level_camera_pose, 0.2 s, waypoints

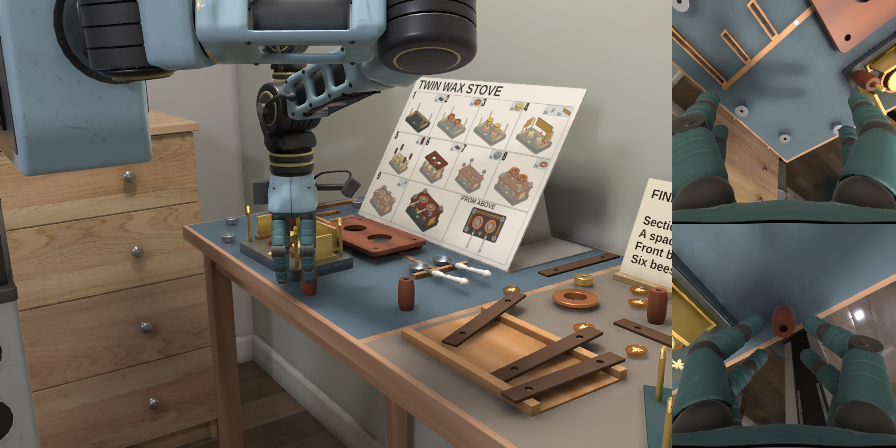R -65 318 918, -1 100 -1, 0 -1 -100, 33, tips 19 -25 131, 19 25 131, -19 24 131, -19 -24 131. L -88 235 1277, 0 100 0, -13 0 -99, 112, tips 19 66 131, 19 -66 131, -19 -66 131, -19 66 131. Base. Camera 1179, -1 27 96, 100 3 0
R484579480499600499500499400033t500500500i500500500m500500500r500500500 L478559569500600500487500401112t500500500i500500500m500500500r500500500 B500500500

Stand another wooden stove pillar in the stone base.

R484580480499600500500500400033i500501500 Lt500499500i500501500m500501500
